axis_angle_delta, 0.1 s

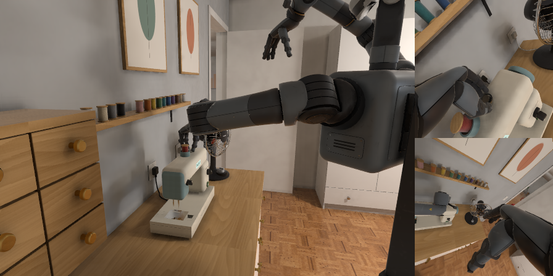R 438 -5 681, 0 0 -100, 100 0 0, 96, tips 17 -13 122, 29 106 124, 6 107 125, -18 107 121. L 719 243 281, 3 2 -100, -94 -35 -4, 23, tips 16 -25 123, 25 -65 125, 6 -65 124, -14 -43 58. Camera -319 765 585, 84 -50 -22, -51 -86 -1

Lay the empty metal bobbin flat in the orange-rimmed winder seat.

right position: 0.0 0.0 0.0
left position: 0.0 0.0 0.0; gripper: 3.2; thumb: 0.1 0.2 0.0; index: 0.1 -0.6 0.0; middle: 0.0 -0.7 0.0; ring: 0.0 0.1 0.5
